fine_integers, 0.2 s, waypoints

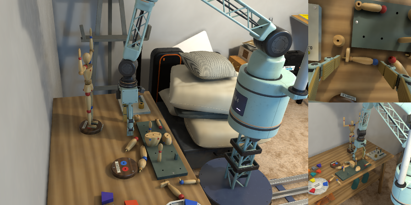R 742 -64 24, 0 6 -100, 5 100 6, 132. Camera 1000 1130 889, -27 -82 -50, -96 28 7
74223,-6374,2386,-784,-31386,-945,13199

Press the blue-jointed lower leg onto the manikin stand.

74212,-6446,3301,-787,-31388,-944,13201
